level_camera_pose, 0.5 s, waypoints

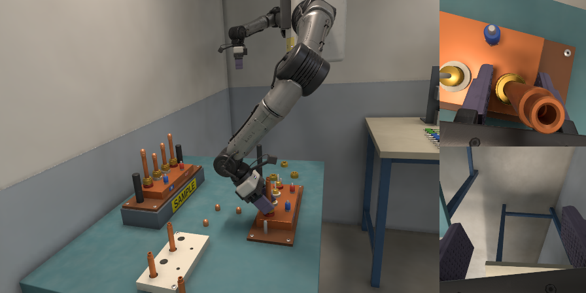R 102 91 1740, 0 100 0, 7 0 100, 94. L 109 445 809, 62 76 -17, -26 0 -97, 41. Base. Camera 519, -2 30 95, 100 8 0
R525523685500600500507500600094 L527611452562576483474500403041 B500500500

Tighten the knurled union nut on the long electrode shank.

L528611452540576449421500438021
